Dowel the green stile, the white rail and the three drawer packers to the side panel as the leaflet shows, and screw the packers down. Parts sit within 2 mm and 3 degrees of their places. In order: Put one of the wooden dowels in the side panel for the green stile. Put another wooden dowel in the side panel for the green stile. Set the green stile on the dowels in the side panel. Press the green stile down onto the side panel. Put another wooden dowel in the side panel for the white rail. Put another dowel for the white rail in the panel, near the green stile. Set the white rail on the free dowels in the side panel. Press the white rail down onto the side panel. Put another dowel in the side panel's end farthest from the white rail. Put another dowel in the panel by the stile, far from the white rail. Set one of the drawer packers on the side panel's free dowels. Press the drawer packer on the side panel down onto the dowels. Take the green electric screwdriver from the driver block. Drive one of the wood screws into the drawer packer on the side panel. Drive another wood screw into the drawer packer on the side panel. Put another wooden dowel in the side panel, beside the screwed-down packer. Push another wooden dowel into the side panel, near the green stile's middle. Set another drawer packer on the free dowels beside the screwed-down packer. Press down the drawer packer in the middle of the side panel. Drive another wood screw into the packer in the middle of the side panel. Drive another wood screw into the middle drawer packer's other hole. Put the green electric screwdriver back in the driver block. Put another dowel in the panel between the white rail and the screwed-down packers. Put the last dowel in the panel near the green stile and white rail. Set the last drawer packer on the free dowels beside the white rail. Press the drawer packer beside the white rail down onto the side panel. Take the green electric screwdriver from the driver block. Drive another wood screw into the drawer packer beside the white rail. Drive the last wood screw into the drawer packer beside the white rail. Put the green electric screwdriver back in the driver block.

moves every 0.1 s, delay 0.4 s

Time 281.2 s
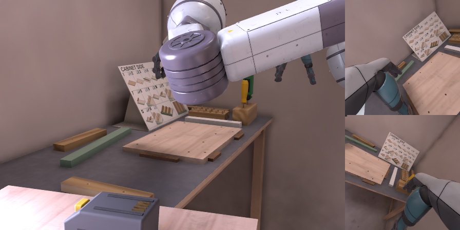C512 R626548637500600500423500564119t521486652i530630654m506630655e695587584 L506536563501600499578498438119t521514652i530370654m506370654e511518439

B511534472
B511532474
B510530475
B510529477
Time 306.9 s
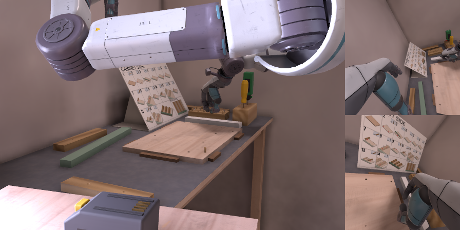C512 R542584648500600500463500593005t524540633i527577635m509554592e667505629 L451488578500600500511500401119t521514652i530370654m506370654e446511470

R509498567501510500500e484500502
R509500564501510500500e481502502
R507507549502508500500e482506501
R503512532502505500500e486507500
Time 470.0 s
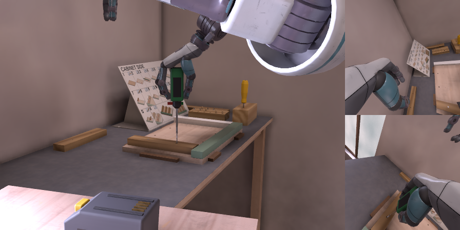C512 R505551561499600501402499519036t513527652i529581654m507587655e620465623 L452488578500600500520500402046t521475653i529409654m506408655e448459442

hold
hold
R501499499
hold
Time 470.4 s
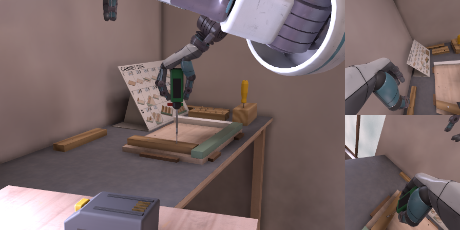C512 R505551561499600502402499519036t513527652i529581654m507587655e620466623 L452488578500600500520500402046t521475653i529409654m506408655e448459442

hold
hold
R500505500
R500511500
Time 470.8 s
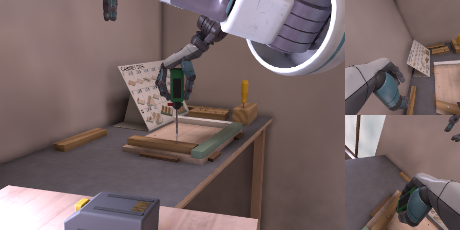C512 R505552560499600502402499519036t513527652i529581654m507587655e620466623 L452488578500600500520500402046t521475653i529409654m506408655e448459442

R500516499
R500515500e498509502
R500513500e496507500
R501510500e499504501
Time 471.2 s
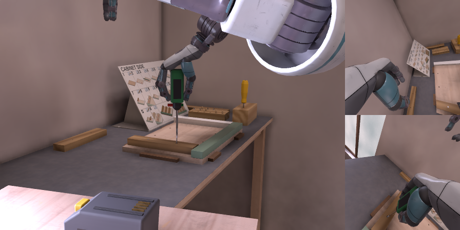C512 R505553560499600502402499519036t513527652i529581654m507587655e620466623 L452488578500600500520500402046t521475653i529409654m506408655e448459442

R501511500
R501511501t512535491i500481494
R500511501
hold
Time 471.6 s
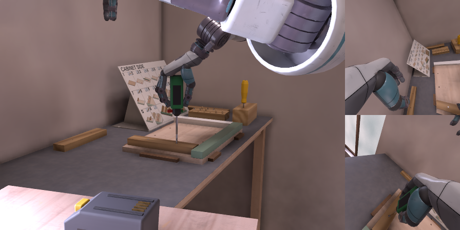C512 R505557560499600502402498519036t512527652i529581654m507587655e619470624 L452488578500600500520500402046t521475653i529409654m506408655e448459442

R501512501
hold
R501512501
hold
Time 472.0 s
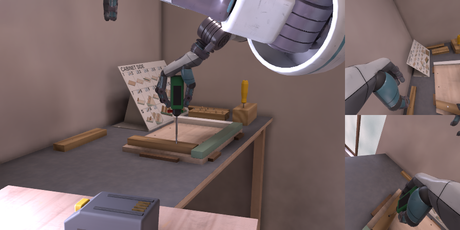C512 R505558560499600502402498519036t513527652i529580654m507587654e619470624 L452488578500600500520500402046t521475653i529409654m506408655e448459442

R500512501
hold
R501512501
R501512501
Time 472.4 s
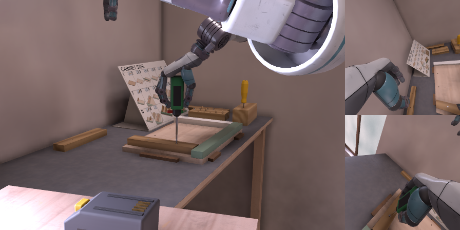C512 R505558560499600502402498519036t513527652i529580654m507587654e618470624 L452488578500600500520500402046t521475653i529409654m506408655e448459442

R501512501
hold
R501512501
hold
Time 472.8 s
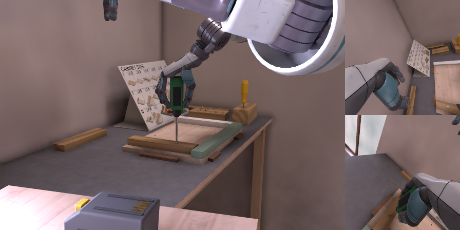C512 R505558560499600502402498519036t513527652i529580654m507587654e618470624 L452488578500600500520500402046t521475653i529409654m506408655e448459442

R501512501
hold
R501512502
hold
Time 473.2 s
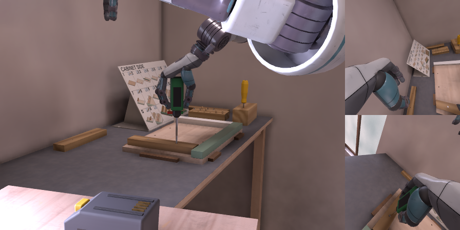C512 R505559560499600502402498519036t513527652i529580654m507587654e618471624 L452488578500600500520500402046t521475653i529409654m506408655e448459442

R500512501
R500512501
R501512501
R501512501
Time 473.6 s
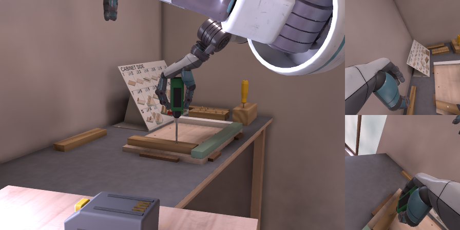C512 R505559560499600502402498519036t513527652i529580654m507587654e618471624 L452488578500600500520500402046t521475653i529409654m506408655e448459442

R501512501
R501513502
hold
hold
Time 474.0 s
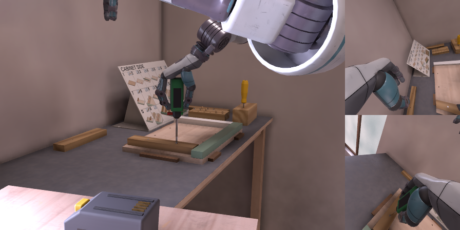C512 R505559560499600502402498518036t513527652i530580654m507587654e618471624 L452488578500600500520500402046t521475653i529409654m506408655e448459442

R500513501
hold
hold
R501513502
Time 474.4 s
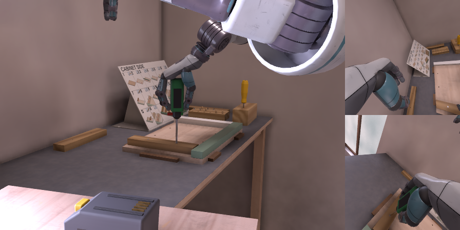C512 R505560560499600502402498518036t512527652i530580654m507587654e618472624 L452488578500600500520500402046t521475653i529409654m506408655e448459442

hold
hold
hold
hold
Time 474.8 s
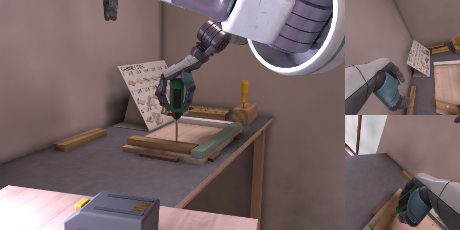C512 R505560560499600502402498518036t511527652i530580654m507587654e618472624 L452488578500600500520500402046t521475653i529409654m506408655e448459442

hold
hold
hold
Lt500501500i500498501m500501500
Lt500509501i499489502m500511496
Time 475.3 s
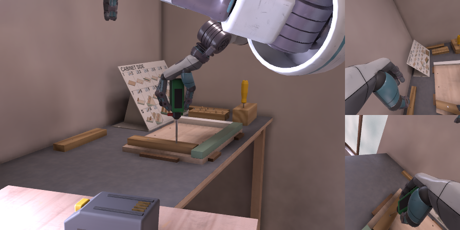C512 R505560560498600502402498517035t507527651i530578653m508588654e618472624 L452488578500600500520500402046t521475653i529409654m506408655e448459442

Lt500523502i496480502m500527475
Lt500532499i493470498m502534452
Lt501526497i494474496m503523448
Lt500517497m502508468
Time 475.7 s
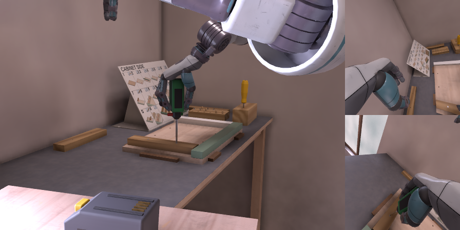C512 R505560560498600502402498517035t506527651i530578653m508588654e618472624 L452488578500600500520500402048t521476653i529407655m506409654e448459442

hold
Lm500500496
hold
R501510501 Lt500492502i499509502
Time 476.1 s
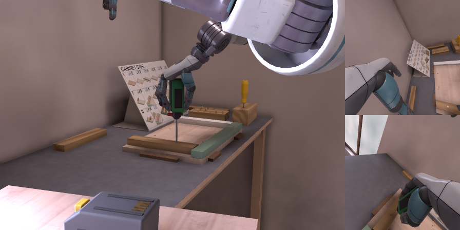C512 R505560560498600502402498517035t506527651i530578653m508588654e618472624 L452488578500600500520500402079t522509653i523374654m509445600e448459442

R501505501 Lt500489502i499513502
R500501501 Lt500487501i499514501
R500497501 Lt500489500i500512500
R500491501e502490499 Lt500490500i500510500
R501482500t508536490i500481493m499487496e504484498 Lt500491500i500510497
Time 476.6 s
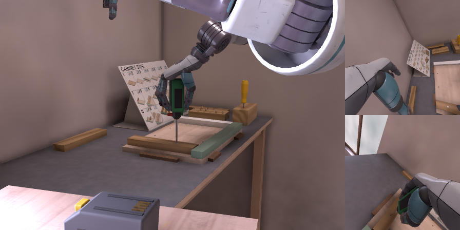C512 R505560560498600502402498517035t507527651i530578653m508588654e618472624 L452488578500600500520500402083t521512652i522373653m509446593e448459442

R504472503e510481498 L504502502t500491499i501510491
R512462514500501500500t504535490i500479493e526476500 L511507511t500491493i502510486
R521458529500502500500t503535490m501487496e543474502 L521514523500501500500t501490487i503509484
R530462542499503500500e557479504 L533521536500503500500t502491484i502509490
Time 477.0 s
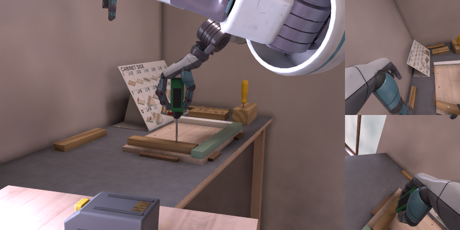C512 R505559561499600502402499519036t515527653i529581654m507586655e619471624 L452488578500600500520500402058t521497654i521391655m509446593e448459442

R536471549499503500500e562489503 L542526544500503500500t502493488i502509496
R538475551499503500500t503534490e565492501 L544528547500503500500t501493492i501510499
R537474550500503500500e563495498 L543527546500503501500t500492496i501510500
R536473548500504499500e561497496 L542525544501503500500t500490498i501505500
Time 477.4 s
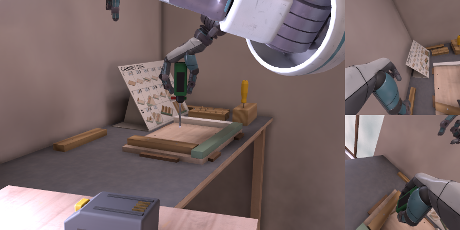C512 R509544566499600502402498520036t515527653i530581654m506586655e629461624 L455490582500600500520500402037t522483647i524406640m509446593e448458446

R536474547500504499500t503534490m500486495e555502494 L542527543501503500500i500505500
R535472549500504499500e554501492 L542525544501503500500t500493500i500503500
R536473550500503499500e550502490 L543526545501503500500t500493500
R537476550499503499500e546504489 L543528546501503500500t501500499i501504498m500500499
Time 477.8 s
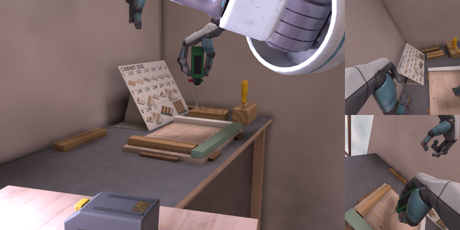C512 R524533587498600502403498525036t512527652i530580654m507587655e656458625 L473501601500600499515499401021t524473634i526418635m509446593e450456464

R536475550500504500500e543507489 L543528546501503500500t500503500i500501500m499500500
R535473549500504500500e538507489 L542525545501503500500t500501500
R536473549500503499500e535507489 L542526544t500497501i500498501m500500501
R536474549500503499500t504533491i499481493e529505489 L542527544501502500500t500495500i500499500
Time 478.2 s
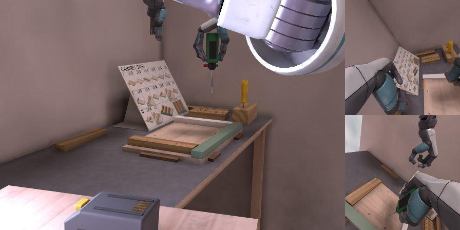C512 R539522607499600501405499530036t510528652i530580654m507587655e678459621 L490511619500600499511499401009t524464633i526423635m509446593e455456485

R536474549500504499500e526506490 L542526545501503500500t500496498i500504498m500500499
R536474549500504500500e522506491 L542526546501503500500t500498500i500499500m500500499
R536473550500503500500e520504491 L542526546501503501500i500499500
R536474549500503499500e514502493 L542527545501503501500m500500501
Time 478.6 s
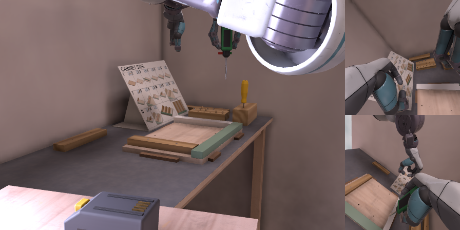C512 R555512628499600501406499535036t510528652i530580654m507588655e695462617 L508523638500600499507499400009t524464633i527424635m508446593e464459507

R536474549500504499500e510502495 L542527544501503500500
R535473549501504500500e509500495 L541527545502503500500
R533475545501503500500e505499497 L539531543
R526482534501502499500e501499499 L537538540501502501500
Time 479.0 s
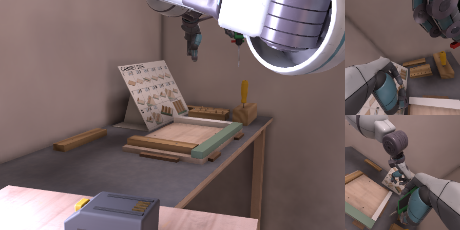C512 R570501648499600500408499539036t508528652i530579654m507588655e705464613 L526533657500600499503499400005t524460633i527424635m508446592e477465528

R516488522500502499500e499498500 L534542537501503501500e541548532
R506494509 L530549533e536567525
L522555527502501500500e533570518
L515562519e530566511
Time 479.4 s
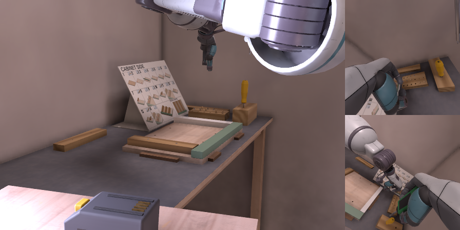C512 R585491668499600500410499544036t508528652i530579654m507588655e708465611 L543545676500600499498499400005t524460634i527423635m508446593e495474547

L509558512e524552505
R500499499501500500500 L504549505e516536502
L501535502e509521500
L498521501
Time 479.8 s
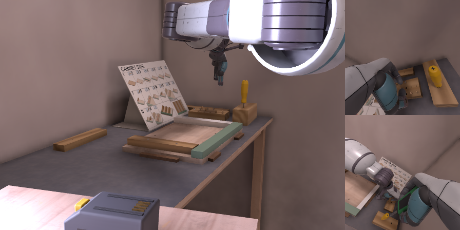C512 R589488674500600499411500545035t508528652i530579654m507588655e708465611 L557565689500600498495498400005t524460634i527423635m508446593e512498558

L499513500501501500500
L498506500
hold
hold
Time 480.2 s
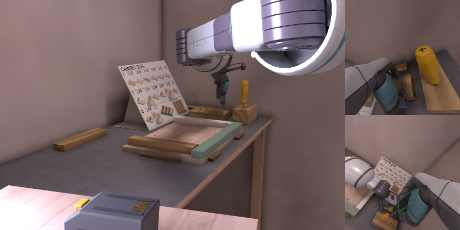C512 R589488674500600500411500545035t508528652i530579654m507588655e708465611 L559585693500600499495499400005t524460634i527423635m508446593e520514560

hold
L500505499
L499511499500499500500
Rt505533491m500484495 L499513499
